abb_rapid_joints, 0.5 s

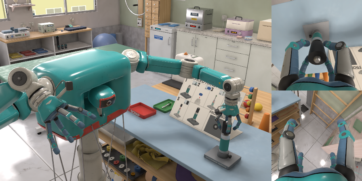R joints 8 81 37 143 -91 85 -27, 351 -353 446, 74 20 -64, -2 -95 -31, 126, tips 0 -73 123, 72 0 123, 0 72 123, -72 0 123. L joints 61 57 -54 71 -100 91 -130, 547 394 188, 0 -1 -100, -90 -44 0, 51, tips 0 32 123, 33 0 123, 0 -33 123, -32 0 123. Torso joints 553. Base. Camera 906 -789 869, -56 73 -39, 79 61 0
T_ROB_R: MoveAbsJ [8.1,81.2,37.3,142.7,-91.1,85.2,-27.3], vmax, fine, tool0;
T_ROB_R: g_MoveTo 126.1;
T_ROB_R: Set_thumb [0.0,-72.6,123.2];
T_ROB_R: Set_index [72.4,0.0,123.3];
T_ROB_R: Set_middle [0.0,72.4,123.3];
T_ROB_R: Set_ring [-72.4,0.0,123.3];
T_ROB_L: MoveAbsJ [61.4,57.1,-53.7,71.2,-100.1,90.7,-130.4], vmax, fine, tool0;
T_ROB_L: g_MoveTo 51.1;
T_ROB_L: Set_thumb [0.0,31.9,123.2];
T_ROB_L: Set_index [32.6,0.0,123.4];
T_ROB_L: Set_middle [0.0,-32.6,123.3];
T_ROB_L: Set_ring [-31.9,0.0,122.8];
Set_torso [552.9];
Set_base [0.0,0.0,0.0];

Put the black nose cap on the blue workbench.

T_ROB_R: Set_middle [0.0,72.3,123.3];
T_ROB_L: MoveAbsJ [61.5,57.1,-53.9,71.2,-100.0,90.7,-133.3], vmax, fine, tool0;
T_ROB_L: g_MoveTo 42.3;
T_ROB_L: Set_thumb [0.0,26.9,123.2];
T_ROB_L: Set_index [27.6,0.0,123.4];
T_ROB_L: Set_middle [0.0,-27.6,123.3];
T_ROB_L: Set_ring [-27.9,0.0,122.8];
